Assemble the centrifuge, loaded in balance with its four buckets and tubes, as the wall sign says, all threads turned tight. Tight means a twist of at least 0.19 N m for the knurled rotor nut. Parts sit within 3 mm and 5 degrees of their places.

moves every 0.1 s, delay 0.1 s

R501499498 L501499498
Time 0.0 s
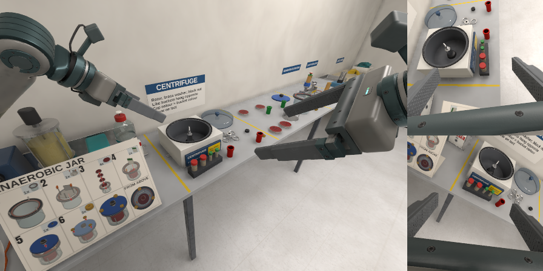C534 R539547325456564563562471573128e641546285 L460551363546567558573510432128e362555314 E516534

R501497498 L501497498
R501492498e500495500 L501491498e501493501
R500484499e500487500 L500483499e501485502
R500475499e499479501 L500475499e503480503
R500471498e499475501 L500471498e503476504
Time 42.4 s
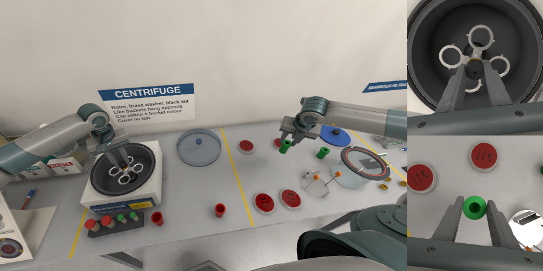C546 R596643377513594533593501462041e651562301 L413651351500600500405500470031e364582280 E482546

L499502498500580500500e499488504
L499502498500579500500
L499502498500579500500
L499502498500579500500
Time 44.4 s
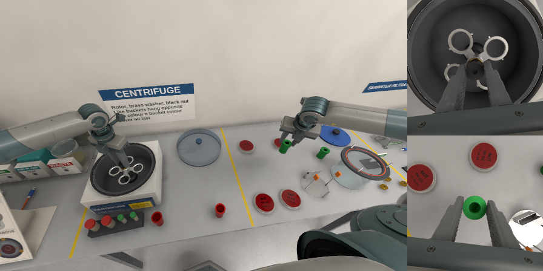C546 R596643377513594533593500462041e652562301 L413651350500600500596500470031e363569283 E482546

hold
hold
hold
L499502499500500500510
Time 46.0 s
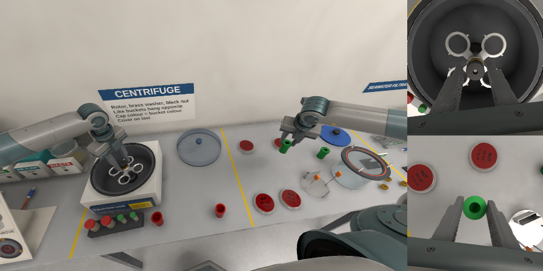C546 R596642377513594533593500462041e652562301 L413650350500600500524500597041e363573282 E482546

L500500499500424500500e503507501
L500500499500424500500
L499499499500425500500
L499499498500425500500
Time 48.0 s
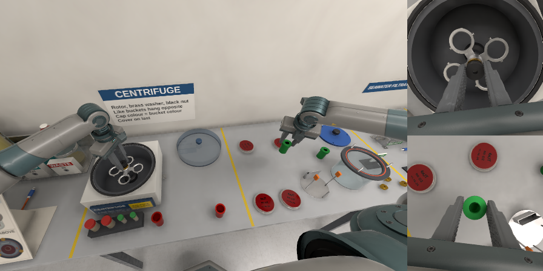C546 R596643377513594533593500462041e652562301 L413651350500600499463499407030e366586280 E482546

L499500499500573500500
L499500499500576500500
L499500499500577500500
L499500499500577500500
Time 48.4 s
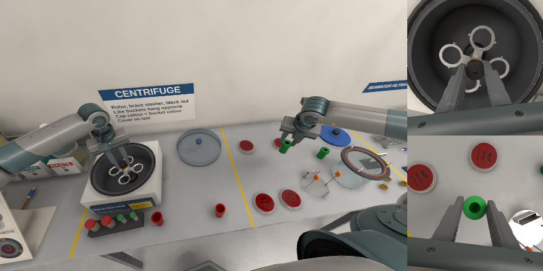C546 R596642377513594533593500462041e652562301 L413651350500600500407500463030e364582281 E482546

L499500499500577500500e498488503
L499500499500577500500
L499500499500577500500
L499500499500577500500
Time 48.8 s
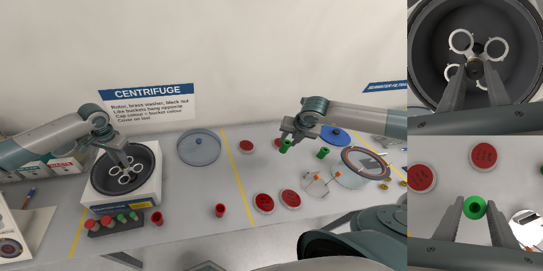C546 R596642377513594533593500462041e652562301 L413650350500600500411500546030e364578281 E482546

L499500499500577500500e499490502
L499500499500577500500
L499500499500577500500
L499500499500577500500e500491503
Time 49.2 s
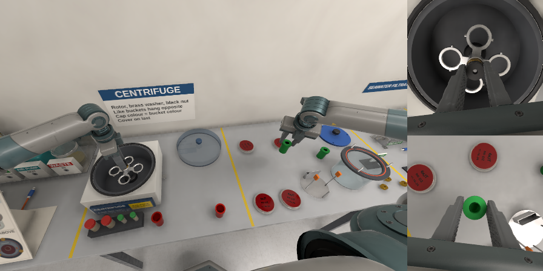C546 R596642377513594533593500462041e652562301 L413651350500600500476500597030e363575282 E482546

L499500499500577500500
L499500499500577500500
L499500499500577500500e501490504
L499500499500577500500
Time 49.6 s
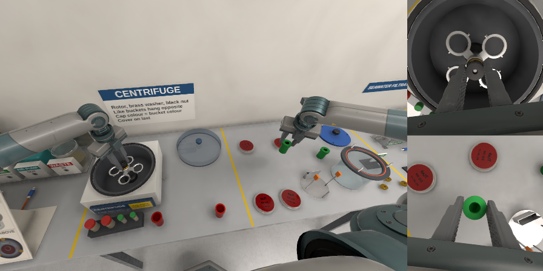C546 R596642377513594533593500462041e652562301 L413651350500600500558500582030e363572282 E482546

L499500498500577500500
L499500498500577500500
L499500498500578500500
L499500498500575500500e502491505
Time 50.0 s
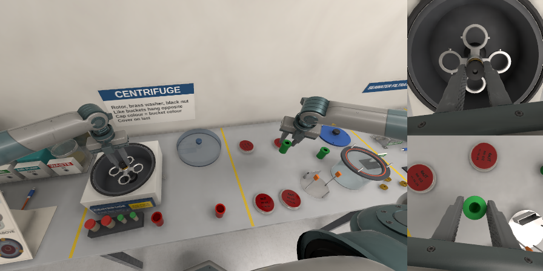C546 R596643377513594533593500462041e652562301 L413651350500600500600500510030e363570282 E482546

L499500498500556500500
L499500498500533500500
hold
hold
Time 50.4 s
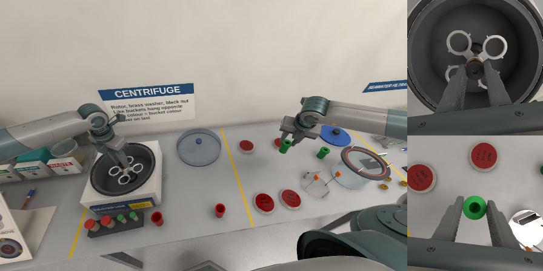C546 R596642377513594533593500462041e652562301 L413651350500600500593500462030e362567283 E482546

hold
hold
hold
L499500499500500500511
hold
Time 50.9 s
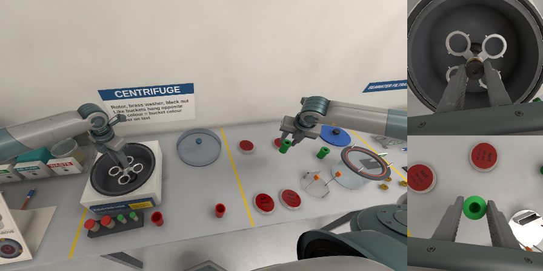C546 R596642377513594533593500462041e652562301 L413651350500600500592500461030e362567283 E482546

hold
L500499499
L500498499500489500500
L500498499500467500500
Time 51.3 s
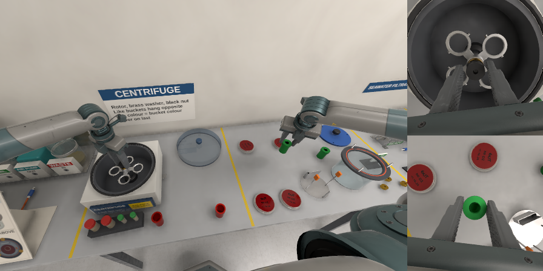C546 R596642377513594533593500462041e652562301 L413651350500600500593500463041e363567283 E482546

L500499498500445500500
L500499498500431500500
L499500498500426500500
L499500499500424500500e502507500
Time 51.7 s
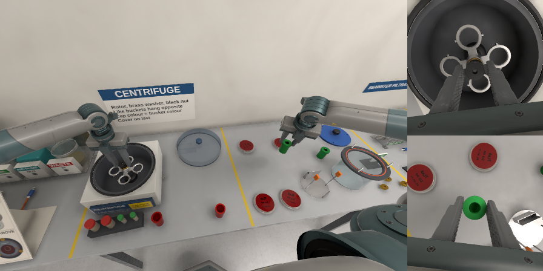C546 R596642377513594533593500462041e652562301 L413651350501600500596500528041e363570282 E482546

L499499499500423501500
L499499499500423500500
L500499499500423500500
L499499499500423500500
